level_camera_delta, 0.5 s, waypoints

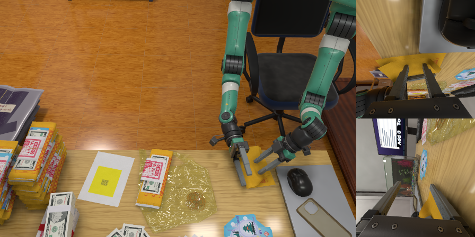R 256 945 539, 16 10 -98, -1 100 9, 79. L 324 982 609, -56 82 -8, 14 0 -99, 37. Base. Camera 998, 2 76 65, 100 -2 0

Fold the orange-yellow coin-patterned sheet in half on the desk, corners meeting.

R537473516493500499501 L501505503501500499500 B500500500
